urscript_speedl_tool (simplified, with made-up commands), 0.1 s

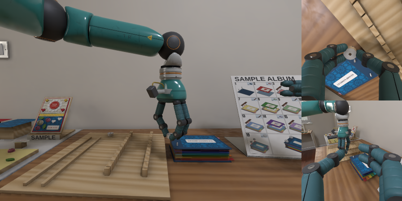R 322 -1 334, -92 0 39, 39 0 92, 26, tips 0 -22 145, 12 21 147, -12 21 146. L 54 122 400, 1 100 0, -68 1 74, 15, tips 0 15 143, 12 -16 145, -12 -17 146. Base. Head 36 4. Camera 213, 0 8 100, 100 0 0

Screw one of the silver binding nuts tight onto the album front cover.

right: speedl(in_tool([0.000, 0.000, 0.000, 0.00, 0.00, 0.00]), a=5)
right: rq_move(202)
right: set_thumb([0.000, 0.000, 0.000])
right: set_index([0.000, 0.000, 0.000])
right: set_middle([0.000, 0.000, 0.000])
left: speedl(in_tool([-0.181, 0.033, 0.027, 0.01, 0.02, -1.59]), a=5)
left: rq_move(254)
left: set_thumb([0.000, 0.000, 0.000])
left: set_index([0.000, 0.000, 0.000])
left: set_middle([0.000, 0.000, 0.000])
set_base([0.000, 0.000, 0.00])
set_head([0.00, 0.00])
